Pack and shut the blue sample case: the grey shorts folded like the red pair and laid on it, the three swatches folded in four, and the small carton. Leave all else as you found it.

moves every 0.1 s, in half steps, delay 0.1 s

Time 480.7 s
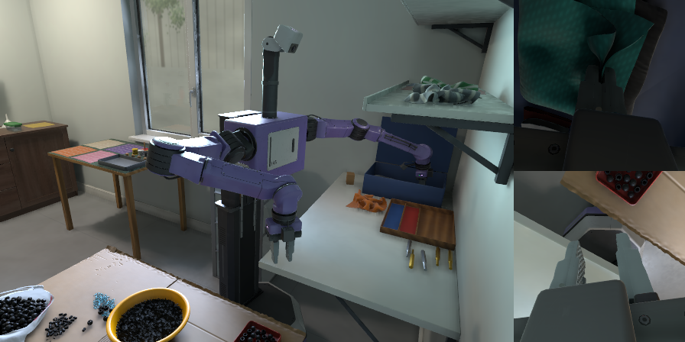C519 R521638441500600500403500474034e440561447 L720654620523596512448523418004e628577625

hold
hold
hold
L499500498498500501506
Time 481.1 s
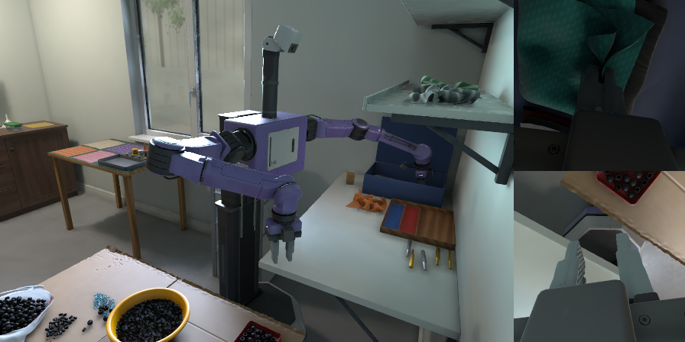C519 R521638441500600500403500475034e440561447 L720654620523597512448522417004e628577626

L496498495496500501513
L494498493495500504500
L494498493495500504508
L496500493495500504500
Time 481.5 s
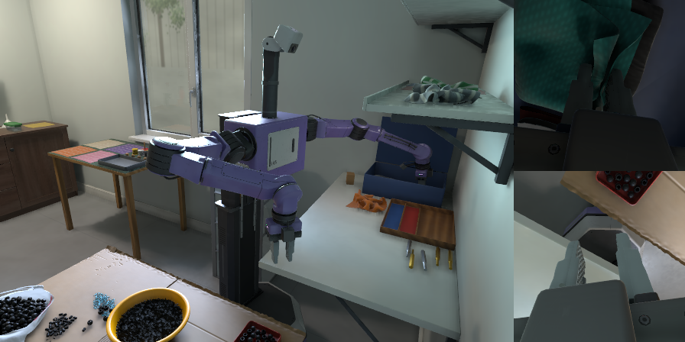C519 R521638441500600500403500475034e440561447 L719654619522597509448520417025e627576626

L495500491497500503500
L490500486493500504500
L487500483491500505500
L485502481489500505500
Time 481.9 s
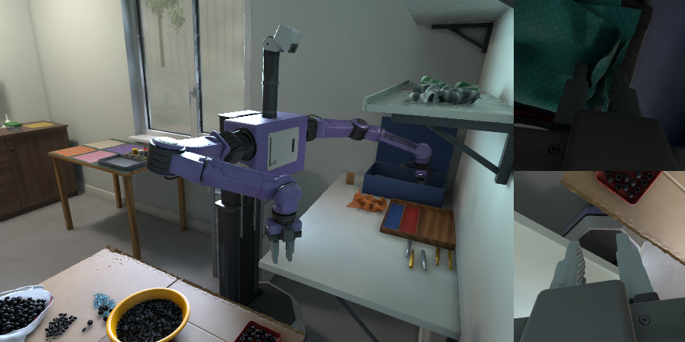C519 R522638441500600500403500474034e440561447 L718654617520598506448516416025e627576626

L485502477487502506500
L483502478487502506500
L484498480487500506503
L487480485
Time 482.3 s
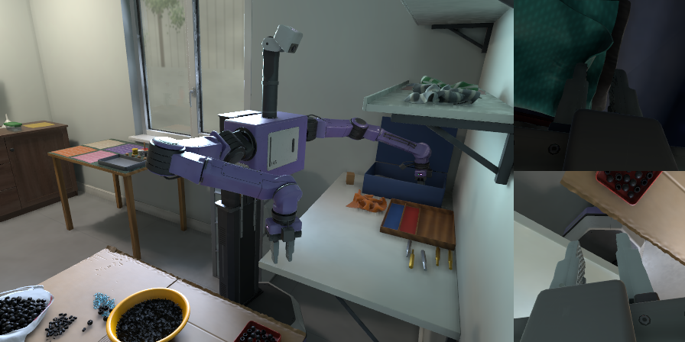C519 R521638441500600500403500474034e440561447 L715654613517599499447508416025e627576627

L490458488495500504504
L492442494
L489438499
L483432515502500499500
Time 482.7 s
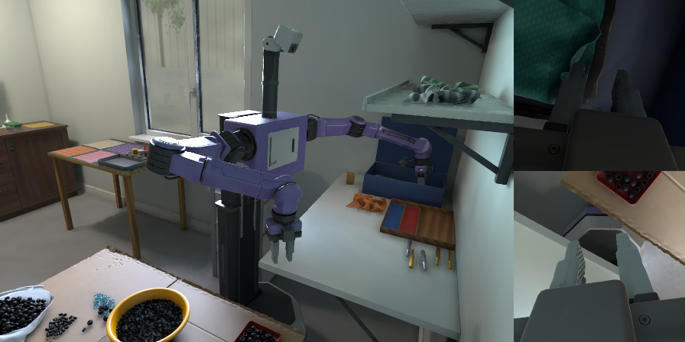C519 R521638441500600500403500475034e440561447 L714647611515599496447505416030e626574630

L476426534506500498503
L471420545510500497500
L472424547510500497500
L480448533
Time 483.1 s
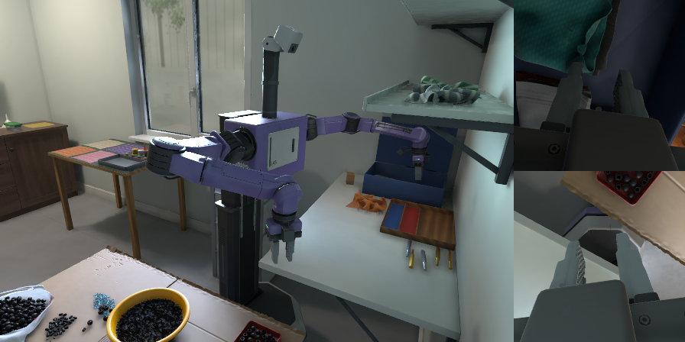C519 R521638441500600500403500474034e440561447 L709634617517599499447508416033e621571639

L490474517
L497496503502500501500
hold
hold
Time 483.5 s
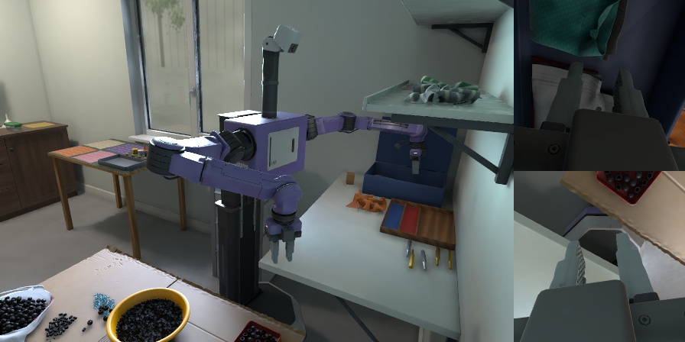C519 R521638441500600500403500474034e440561447 L708629620517599501447510416033e618570644

L512516513500500500490
L525532524500500500479
L537548535
L538550533500500500496
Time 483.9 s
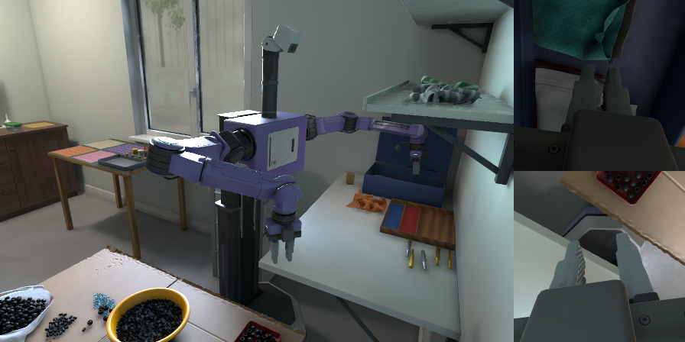C519 R521638441500600500403500475034e440561447 L710633622517599501447510416012e619570642

L533550528
L528546517499500498495
L524544512
L523540508
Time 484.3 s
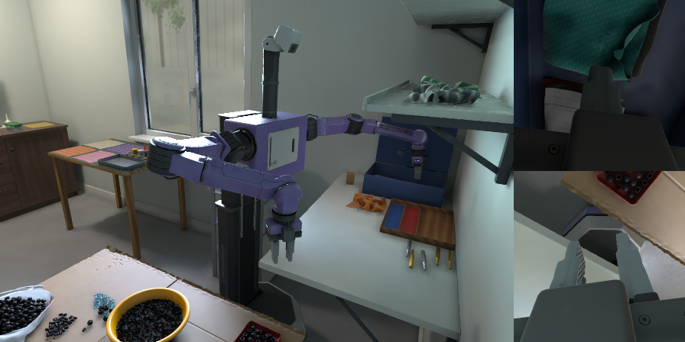C519 R522638441500600500403500474034e440561447 L716642627517599501447510416000e624572634

L516528506
L509514504
hold
hold
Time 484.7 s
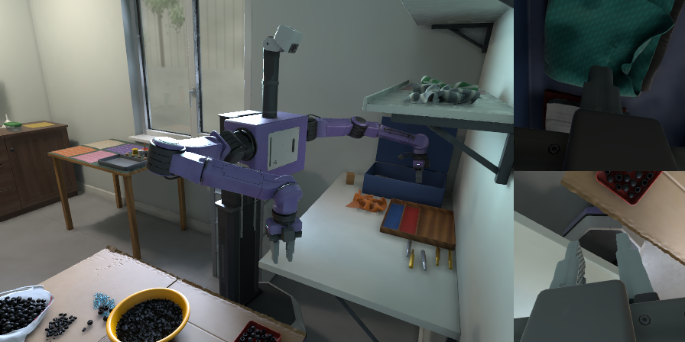C519 R522638441500600500403500474034e440561447 L718646628517599501447510416000e627574628

hold
L501514498
L505528496
L507538496
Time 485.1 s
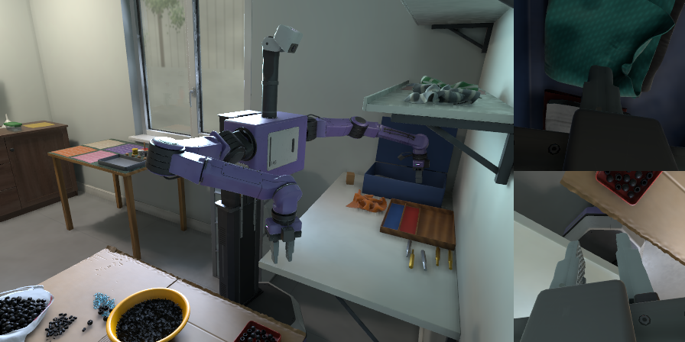C519 R521638441500600500403500474034e440561447 L718647628517598501447510416000e627575628

L507538496
L502534491
L494528485
L491516482e496504516
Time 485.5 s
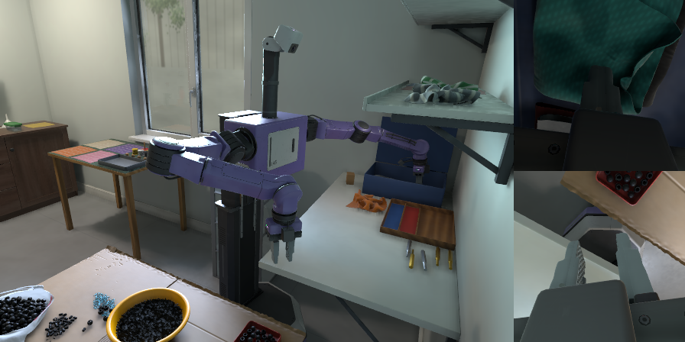C519 R522638441500600500403500474034e440561447 L719654627517598501447510416000e629579622

L488506480498500501500
L488500478
L487500477
L487500477499500502500
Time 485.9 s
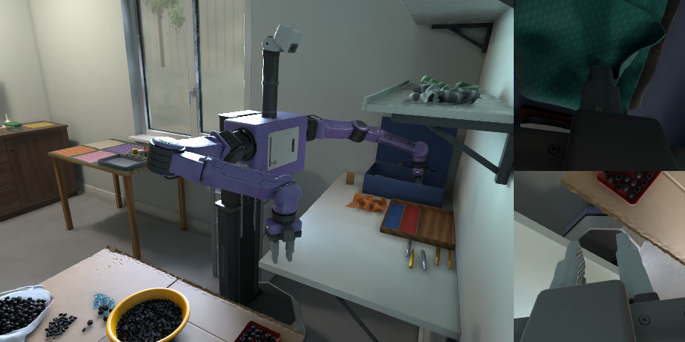C519 R521638441500600500403500474034e440561447 L717655623517599501447510416000e627579625

L485500477
L488498478
L488498480496500501500
L488500480
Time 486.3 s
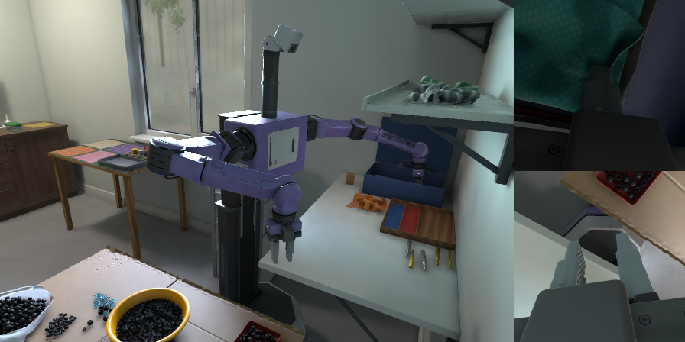C519 R521638441500600500403500475034e440561447 L715655619516599500447509416000e627577628

L488500480497500503500
L490500480497500503500
L491498482
L492492486496500501500
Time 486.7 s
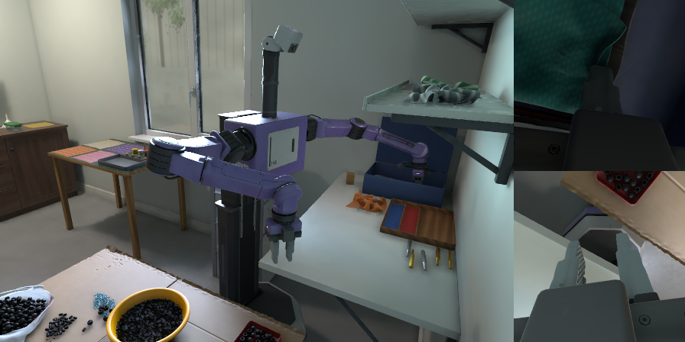C519 R521638441500600500403500474034e440561447 L713655616515599498447506416000e626576629

L491482490
L492474494497500503500
L490468494499500502510
L486456502
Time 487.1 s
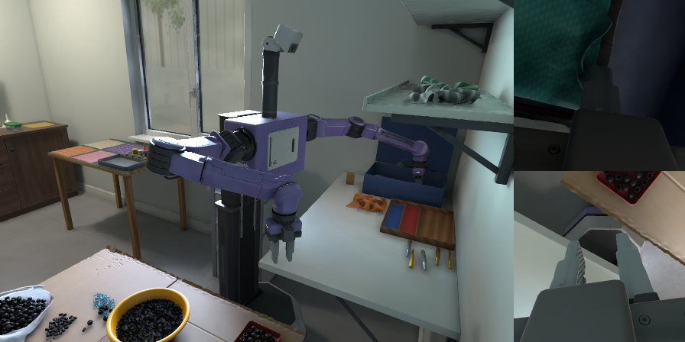C519 R521638441500600500403500474034e440561447 L712653614514599496447505415000e625575631

L482440511501500498511
L479426520503500497500
L477422523505500496507
L477430523506500498500
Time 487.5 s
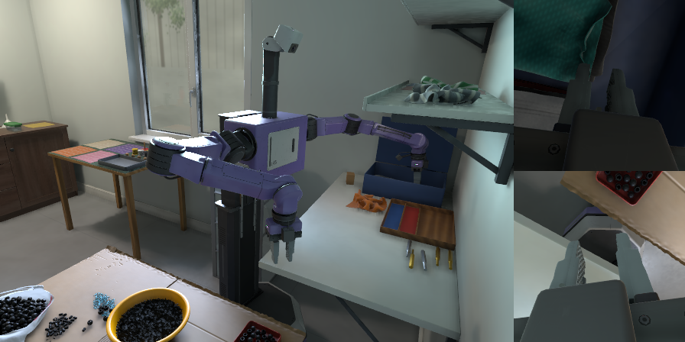C519 R521638441500600500403500474034e440561447 L709642616515599497447506415027e622572638

L479442520506500498506
L479450520506500498500
L481454520505500496500
L485468514
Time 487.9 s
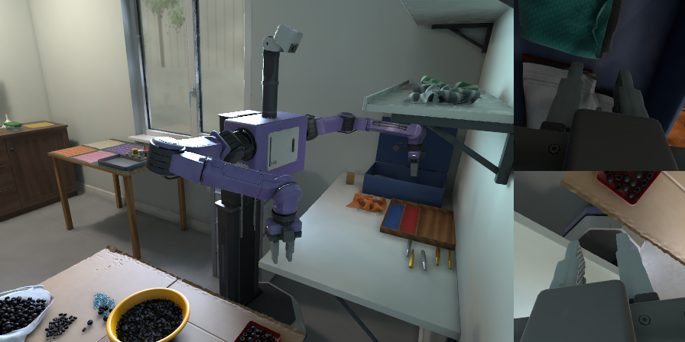C519 R522638441500600500403500475034e440561447 L705631619517599501447509416033e617571645

hold
hold
hold
hold
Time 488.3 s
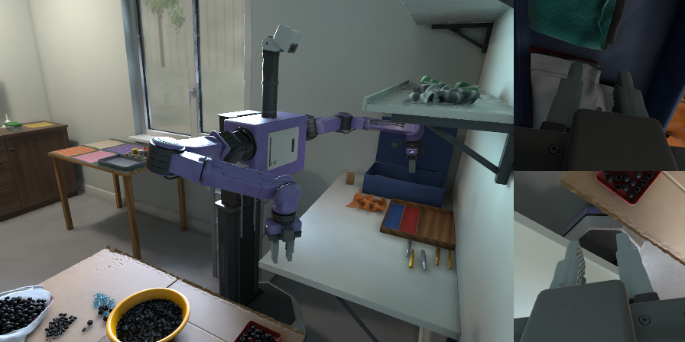C519 R521638441500600500403500475034e440561447 L704628621518598502447511416033e615572648

hold
L465490485499508504500
L429482470496516509500
L403476458495524514500
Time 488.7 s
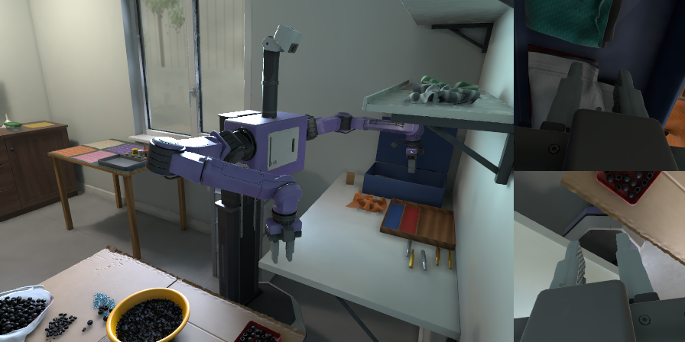C519 R522638441500600500403500475034e440561447 L703628620517599501446510416033e614572648

L395476458495524514500
L395476456495526514500
L397478458495524514500
L400486461499524513500
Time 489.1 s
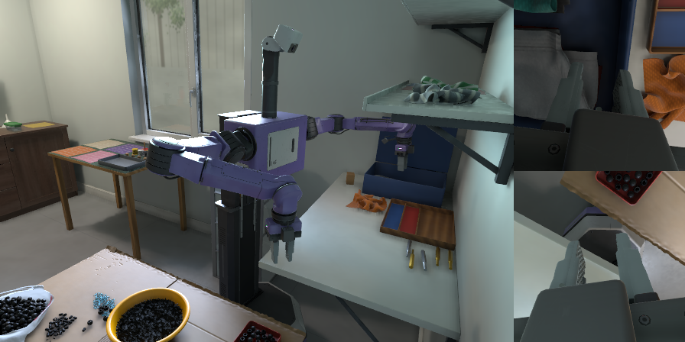C519 R521638441500600500403500475034e440561447 L683623612509600496433503426033e607575655

L403492465503524510500
L404498466504526507500e469504523
L404500468504526505500
L404502468504524505500
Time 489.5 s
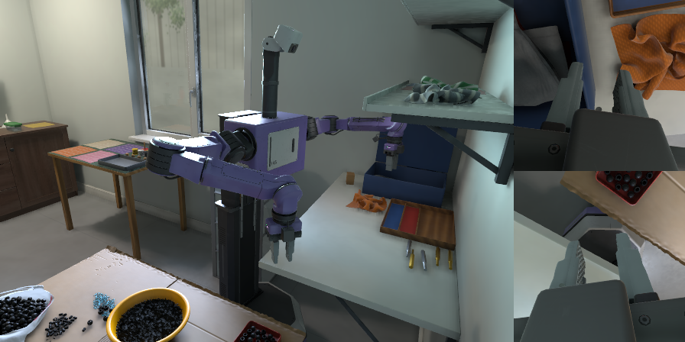C519 R521638441500600500403500475034e440561447 L666622605504600497423501437033e601577660

L406500468505524505500
L406500468505524505500
L411500471505524505500
L436502480
